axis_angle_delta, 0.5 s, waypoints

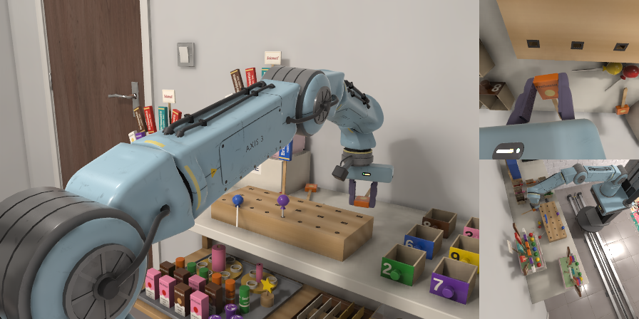R 774 34 69, 0 -2 -100, -24 97 -2, 33. Base. Camera -94 -319 391, 76 61 -25, 63 -78 1

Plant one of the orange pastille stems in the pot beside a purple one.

position: -7.6 3.4 8.5; rotation: -0.73 0.38 0.57 28.8; gripper: 2.7
base: 0.0 0.0 0.0
